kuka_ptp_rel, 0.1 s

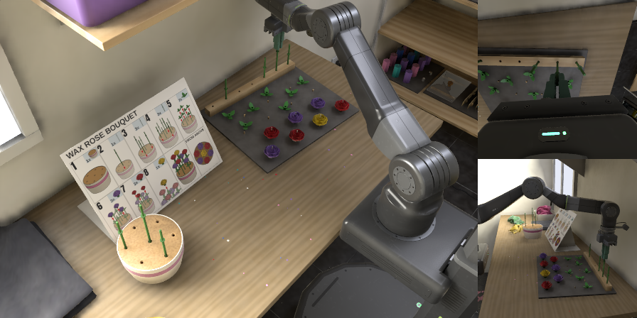R joints 18 73 23 0 84 -18, 755 -294 970, 0 0 -100, 0 -100 0, 5. Torso joints 525. Base. Camera -121 824 1988, 45 -47 -76, -72 -69 0

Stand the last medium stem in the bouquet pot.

PTP_REL {A1 0.01, A2 -0.20, A3 -0.45, A4 0.02, A5 0.68, A6 -0.01}
GRIP(0.1)
